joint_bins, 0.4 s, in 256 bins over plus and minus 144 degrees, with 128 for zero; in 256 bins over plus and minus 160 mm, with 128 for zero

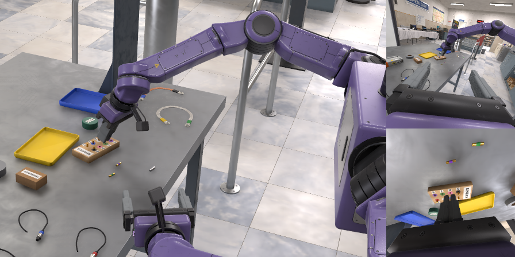R joints 109 9 43 58 90 64 -130, 711 -156 58, 39 -17 -91, 39 92 0, 4. L joints 126 94 44 109 13 -62 99, 481 279 197, 35 -93 -7, -93 -35 1, 94. Torso joints 721. Camera 285 1258 894, 12 -87 -48, -98 -18 9

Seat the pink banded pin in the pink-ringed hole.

127 128 128 128 128 127 129 0 128 128 128 128 128 128 128 255 128
